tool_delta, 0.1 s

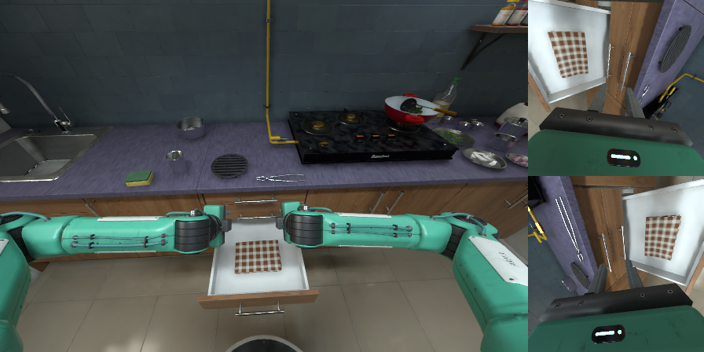R 67 529 375, -14 74 66, 9 67 -73, 34. L -124 528 364, 16 73 67, 1 -68 74, 34. Base. Head 0 42. Camera 1399, 0 67 74, 100 0 0

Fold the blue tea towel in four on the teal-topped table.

R499487485 L497514485 B500500500
